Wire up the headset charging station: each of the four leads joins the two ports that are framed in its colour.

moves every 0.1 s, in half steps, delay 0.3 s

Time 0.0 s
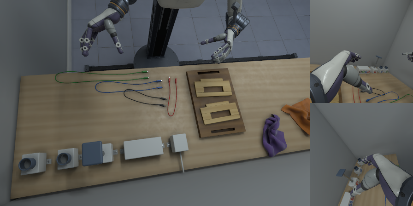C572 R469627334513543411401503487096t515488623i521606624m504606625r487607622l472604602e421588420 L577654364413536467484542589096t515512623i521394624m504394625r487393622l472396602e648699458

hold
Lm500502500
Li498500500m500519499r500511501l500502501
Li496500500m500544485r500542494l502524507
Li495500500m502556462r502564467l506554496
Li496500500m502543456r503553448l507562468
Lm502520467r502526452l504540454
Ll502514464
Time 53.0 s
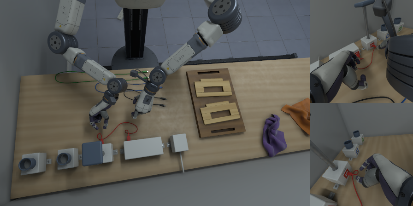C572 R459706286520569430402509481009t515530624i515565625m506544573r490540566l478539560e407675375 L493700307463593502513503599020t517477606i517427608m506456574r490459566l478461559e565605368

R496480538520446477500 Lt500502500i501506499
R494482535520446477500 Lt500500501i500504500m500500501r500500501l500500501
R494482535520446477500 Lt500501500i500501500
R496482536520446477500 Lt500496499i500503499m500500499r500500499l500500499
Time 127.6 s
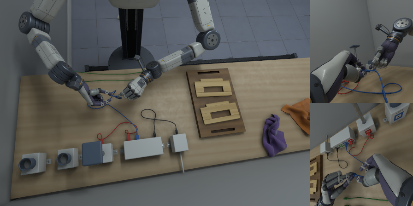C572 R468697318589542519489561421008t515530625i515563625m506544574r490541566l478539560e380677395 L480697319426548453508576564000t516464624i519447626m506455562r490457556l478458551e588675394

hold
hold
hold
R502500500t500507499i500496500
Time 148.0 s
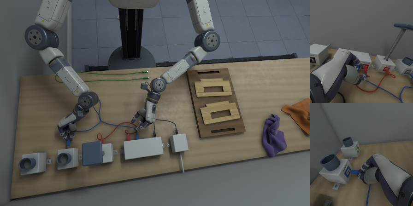C572 R421719270501564423400496494000t515540624i516556626m507544565r490542558l478541552e398668370 L500706286431557456459518589012t515472624i515434626m507457574r490460566l479461559e582666383

R504500490e510510502
R504498490e511506498
R504496489
R504496490
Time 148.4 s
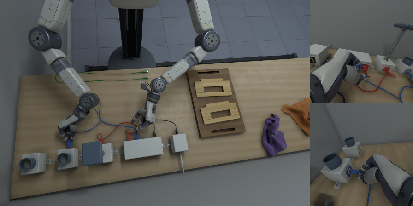C572 R422719268501564423400494493000t515540624i516556626m507544565r490542558l478541552e399670370 L500706286431557456459518589012t515472624i515434626m507457574r490460566l479461559e582666384

hold
hold
R506496489
R506496487
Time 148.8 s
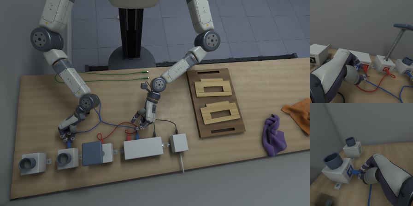C572 R422719267501564423400494493000t514540624i516556626m507544565r490542558l478541552e401671370 L500705286431557456459519589012t515472624i515434626m507457574r490460566l479461559e582666383

R509496483
R509494481
R512496480
R512496478
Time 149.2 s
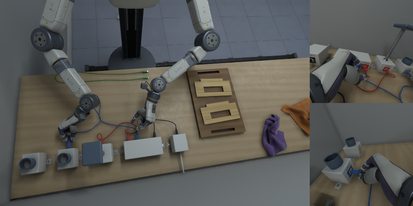C572 R422719267501564424400494494000t514541624i516556626m507544565r490542558l478541552e401671370 L500705287431557456459519589012t515472624i515434626m507457574r490460566l479461559e582666383

R514496476
R516494476
R516494476
hold
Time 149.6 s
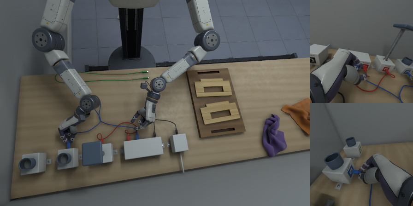C572 R422719267500565424400493494000t513542624i516558626m507544565r490542558l478541552e402671369 L499705287431557456459519589012t515472624i515434626m507457574r490460566l479461559e582666383

R511498482
hold
hold
R508498487
R505498493
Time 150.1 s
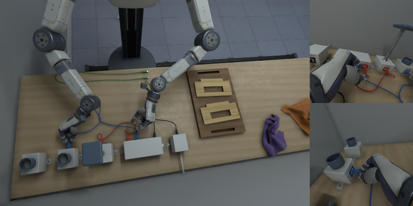C572 R422719266500565424400493494000t514543623i516559626m507544565r490542558l478541552e403671369 L500705287431557456459519589012t515472624i515434626m507457574r490460566l479461559e582666383

R503498496
R502498500
R499498504
R499498504
hold
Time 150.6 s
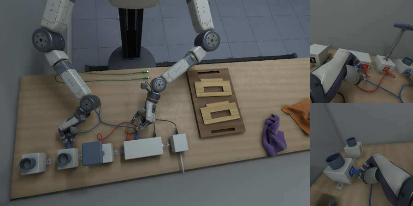C572 R422719266501564424400494494000t514543623i516558626m507544565r490542558l478541552e402671369 L500705286431557456459518589012t515472624i515434626m507457574r490460566l479461559e582666384

hold
Rr500501499 L510498524502504498500
Rt500502499i501495498m500500502r500500501l501499501 L520496550504506499500
R502496500t500494500i500501499m499500504r501498503l501498503 L534494585507510495500e575476533
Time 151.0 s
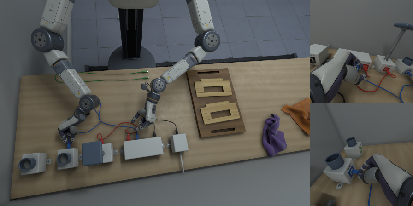C572 R422719266501564423400494493000t515542624i516557626m507544565r490542558l478541552e401671370 L500706286431558456459518589012t515472624i515434626m507457574r490460566l479461559e582666384

R502494502t500490501i499506500m499499504r500499505l501498506 L542494609509512495500e588466544
R502482514t500489501i499506500m500498505r500499504l500499504 L550492622511514494500
R500468533i499505500m500498504 L551492627513516494500
R504448560505492497500t500497500i500502500m500499504r500500502l500500502 L549492628514516492500
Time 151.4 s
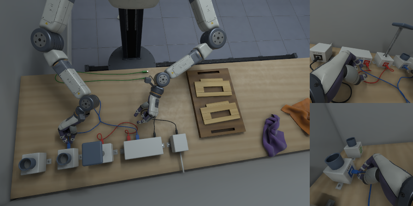C572 R422719266501564423400494493000t515539624i516558625m506544567r490541560l479540554e401671370 L504705297430560461463517591012t515472624i515434626m507457574r490460566l479461559e590665387

R511434579510480492500r500500502e410466539 L547492626511516494500e580454567
R518438584515466484500m500501502r500500502e398454547 L547492628511516494500
R525454579520454479500r500500502l501500501 L549492626511516494500
R530470572522448475500m500501501 L549494626514516492500
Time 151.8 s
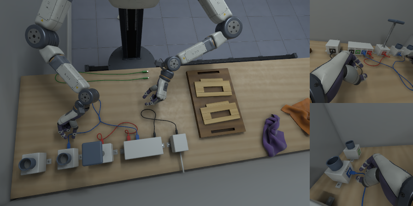C572 R424710276507566425401496488007t515530625i515564626m506542573r490541564l478539558e391668375 L514704324430566473473510596012t515472624i515434625m507457574r490460566l479461559e610655401

R533476567522446475500 L548502624514516492500
R534478563522446475500 L536524610511514494500
R532480560524446476500 L521548589509512495500e521496554
R533480558524448476500 L505558552e504514523
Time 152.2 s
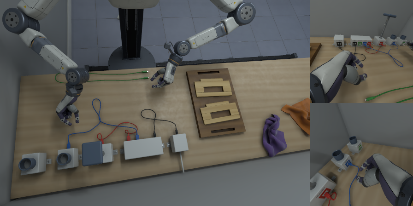C572 R429704289533571438408511463008t515530624i515564626m506543574r490541566l479539559e377661382 L523703345431571484481505598012t515472624i515434625m507457574r490460566l479461559e620649412

R533480556522448475500 L497548520
R533482556522446475500 L496530501
R533482556522446475500
R535480559522446475500
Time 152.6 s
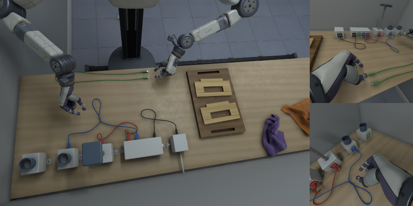C572 R437699303563571469431533436008t515530624i515564626m506543574r490541566l479539559e365650392 L526712360432573491488500599012t515472624i515434625m507457574r490460566l479461559e625648423

R537480557522448475500 L500500500
R537480557522450475500
R536482553520454477500
R527486541515464482500
